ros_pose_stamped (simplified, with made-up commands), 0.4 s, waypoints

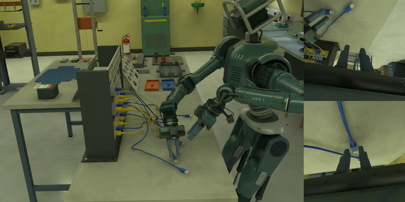R 455 214 888, -1 54 -84, -100 -2 0, 22. L 422 368 1058, 57 -15 -81, 26 97 1, 25. Base. Camera 696 1397 1615, -12 -92 -37, -99 14 -3
right_pose: {position: {x: 0.4545, y: 0.2143, z: 0.8883}, orientation: {x: -0.686, y: 0.671, z: 0.199, w: 0.198}}
right_gripper: {position: 0.0216}
left_pose: {position: {x: 0.4219, y: 0.3677, z: 1.0581}, orientation: {x: 0.127, y: 0.943, z: -0.038, w: 0.306}}
left_gripper: {position: 0.0253}
base: {forward: 0.0000, left: 0.0000, turn_left: 0.000}

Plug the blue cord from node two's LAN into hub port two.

right_pose: {position: {x: 0.4540, y: 0.2170, z: 0.8770}, orientation: {x: -0.686, y: 0.671, z: 0.199, w: 0.198}}
left_pose: {position: {x: 0.4220, y: 0.3677, z: 1.0580}, orientation: {x: 0.127, y: 0.943, z: -0.038, w: 0.306}}
